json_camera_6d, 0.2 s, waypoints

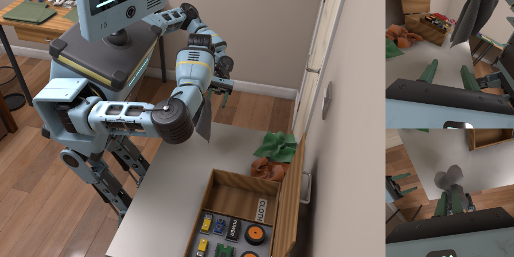R 25 -112 1266, 1 72 69, -28 67 -69, 12. L 98 -108 1503, -22 83 -51, -97 -24 2, 56. Base. Camera 1096, -2 -73 -69
{"right": {"position": [0.025, -0.112, 1.266], "rotation": [0.961, 0.181, -0.209, -0.276, 0.667, -0.692], "gripper": 0.012}, "left": {"position": [0.098, -0.108, 1.503], "rotation": [0.101, -0.497, -0.862, -0.971, -0.237, 0.022], "gripper": 0.056}, "base": [0.000, 0.000, 0.000]}

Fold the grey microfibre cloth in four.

{"right": {"position": [0.026, -0.112, 1.267], "rotation": [0.961, 0.182, -0.209, -0.276, 0.667, -0.692], "gripper": 0.007}, "left": {"position": [0.084, -0.089, 1.486], "rotation": [-0.022, -0.719, -0.695, -0.959, -0.181, 0.218], "gripper": 0.056}, "base": [0.000, 0.000, 0.000]}
